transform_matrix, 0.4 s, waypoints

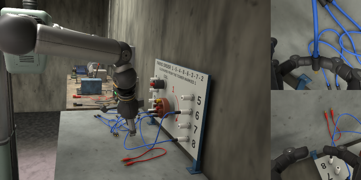R 443 -427 257, 21 34 -92, -1 94 35, 24, tips 0 -22 129, 23 100 131, 0 20 130, -23 100 131. L 574 133 107, 14 -14 -98, -60 78 -20, 7, tips 0 13 128, 23 -77 145, 0 -12 129, -23 -80 144. Base. Camera 224 -1206 602, 28 93 -23, 96 -27 6
right matrix: -0.978 -0.010 0.209 0.443 0.064 0.937 0.344 -0.427 -0.199 0.350 -0.915 0.257; gripper: 0.024; thumb: 0.000 -0.022 0.129; index: 0.023 0.100 0.131; middle: 0.000 0.020 0.130; ring: -0.023 0.100 0.131
left matrix: -0.788 -0.599 0.143 0.574 -0.615 0.776 -0.139 0.133 -0.028 -0.197 -0.980 0.107; gripper: 0.007; thumb: 0.000 0.013 0.128; index: 0.023 -0.077 0.145; middle: 0.000 -0.012 0.129; ring: -0.023 -0.080 0.144
base: 0.000 0.000 0.000

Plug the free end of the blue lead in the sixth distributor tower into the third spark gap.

right matrix: -0.978 -0.010 0.207 0.443 0.063 0.938 0.341 -0.427 -0.198 0.347 -0.917 0.257; gripper: 0.025; thumb: 0.000 -0.022 0.128; index: 0.023 0.103 0.129; ring: -0.023 0.103 0.128
left matrix: -0.976 -0.097 0.194 0.599 -0.154 0.938 -0.309 0.147 -0.153 -0.332 -0.931 0.187; gripper: 0.000; thumb: 0.000 -0.003 0.116; index: 0.023 -0.078 0.145; middle: 0.000 0.013 0.111; ring: -0.023 -0.078 0.145
base: 0.000 0.000 0.001
